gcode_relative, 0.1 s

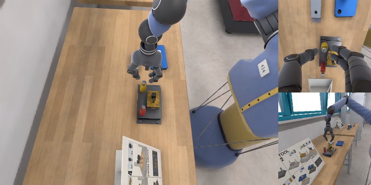R 633 -107 137, 0 0 -100, -99 13 0, 36, tips 0 -30 176, 15 28 178, -15 29 178. Base. Camera 728 305 801, -8 -45 -89, -99 11 4

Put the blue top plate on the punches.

G91 G1 X-9.5 Y-18.0 Z4.6 A0.0 B-0.1 C0.5 S36.8
